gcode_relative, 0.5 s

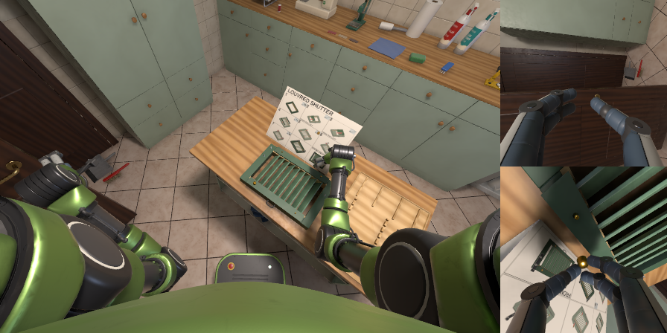R 603 -333 96, 28 33 -90, -43 88 20, 3, tips 0 -12 144, 12 13 147, -12 2 144. L 391 589 422, 64 72 -26, -20 -17 -96, 20, tips 0 19 146, 12 -18 147, -12 -18 147. Base. Camera 99 1 931, 49 1 -87, 2 -100 0

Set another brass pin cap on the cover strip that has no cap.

T1 G91 G1 X65.9 Y119.3 Z0.2 A-0.3 B-0.1 C25.9 S0.0
T1 M100 (thumb) 0.0 1.2 -0.5
T1 M100 (index) 0.0 -1.8 0.2
T2 G91 G1 X0.1 Y0.3 Z-0.2 A0.0 B0.0 C0.0 S20.0
